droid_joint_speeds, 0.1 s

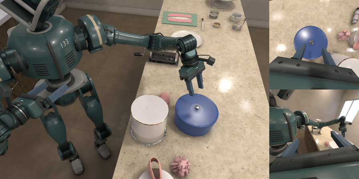R joints 47 22 -15 110 -52 87 -57, 338 -55 1273, -45 89 -7, 81 44 39, 110. L joints 51 61 -20 93 -120 99 21, 525 466 1123, 45 8 -89, 18 -98 1, 55. Torso joints 455. Camera 884 -72 1779, -57 36 -74, 54 84 -1

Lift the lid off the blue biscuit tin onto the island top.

[-0.01, 0.01, 0.01, 0.00, 0.01, 0.01, -0.01, 0.00, -0.25, -0.03, -0.05, -0.13, -0.08, -0.35, -0.06, 0.50, 0.000]
